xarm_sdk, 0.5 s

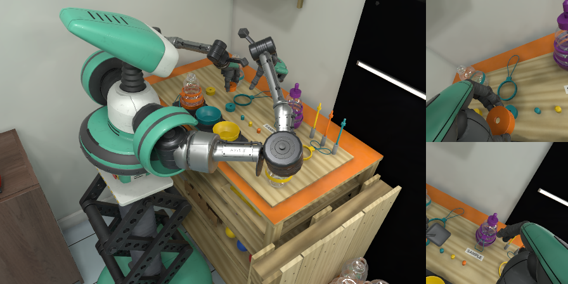R 469 -101 1194, 0 29 -96, 100 5 1, 96, tips 15 -12 123, 23 106 124, 6 106 125, -10 40 67, -22 39 60. L 487 105 1059, 0 -1 -100, -89 -46 0, 36, tips 15 -20 124, 24 -71 125, 6 -72 125, -10 -43 56, -22 -42 50. Base. Camera -295 -858 1848, 44 61 -66, 82 -57 2
right.set_servo_cartesian([468.9, -100.8, 1194.3, 179.4, -16.8, 93.0])
right.set_gripper_position(850)
right.move_thumb(15.2, -12.3, 123.0)
right.move_index(23.3, 105.6, 124.3)
right.move_middle(5.9, 106.4, 125.3)
right.move_ring(-9.7, 40.3, 66.5)
right.move_little(-21.6, 39.2, 59.7)
left.set_servo_cartesian([487.4, 105.1, 1059.2, 179.9, -0.4, -62.9])
left.set_gripper_position(322)
left.move_thumb(14.7, -20.4, 124.3)
left.move_index(24.2, -71.4, 125.4)
left.move_middle(6.4, -72.3, 124.9)
left.move_ring(-9.7, -42.9, 55.8)
left.move_little(-22.0, -42.0, 50.5)
base.move(0.0, 0.0, 0.0)

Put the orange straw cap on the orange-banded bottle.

right.set_servo_cartesian([447.3, 17.8, 1132.1, 179.5, -38.3, 95.8])
right.move_thumb(14.9, -12.0, 123.1)
right.move_index(23.1, 105.7, 124.2)
right.move_ring(-9.6, 40.3, 67.1)
right.move_little(-21.4, 39.2, 59.5)
left.set_servo_cartesian([456.5, 233.4, 1080.5, 180.0, -0.4, -54.5])
left.set_gripper_position(192)
left.move_thumb(18.7, -55.6, 112.2)
left.move_index(22.1, -52.3, 120.3)
left.move_middle(6.0, -56.2, 118.9)
left.move_ring(-9.8, -43.1, 55.6)
left.move_little(-21.7, -42.0, 50.4)
base.move(-0.1, -0.2, 0.0)
